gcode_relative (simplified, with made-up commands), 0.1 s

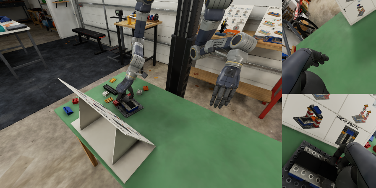R 471 -38 32, 2 10 -99, 97 -23 0, 20, tips 16 22 106, 18 70 108, 7 45 62, -10 43 56, -22 42 51. L 289 371 164, 0 0 -100, -99 -11 0, 96, tips 15 12 123, 21 -106 124, 4 -106 125, -13 -107 122, -28 -104 102. Base. Camera 855 415 563, -58 -51 -63, -65 76 -2

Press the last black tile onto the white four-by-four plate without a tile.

T1 G91 G1 X-0.2 Y0.1 Z4.0 A0.0 B0.0 C0.0 S22.5
T1 M100 (index) 0.2 1.3 0.5
